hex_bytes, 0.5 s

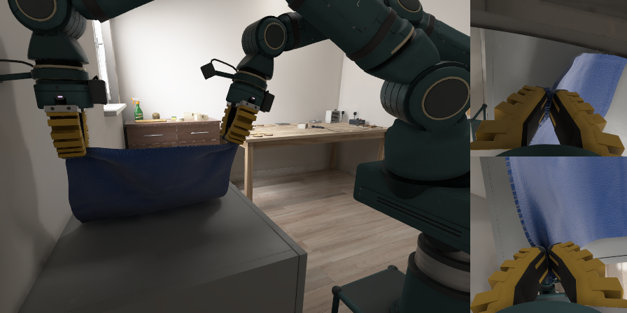R -6 80 472, -32 94 -13, -39 0 92, 2. L -256 82 368, 0 100 0, -40 0 92, 2. Camera 1107, 0 25 97, 100 0 0

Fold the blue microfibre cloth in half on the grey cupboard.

8608046EE800800800F0E80280B6E4807801820F9D
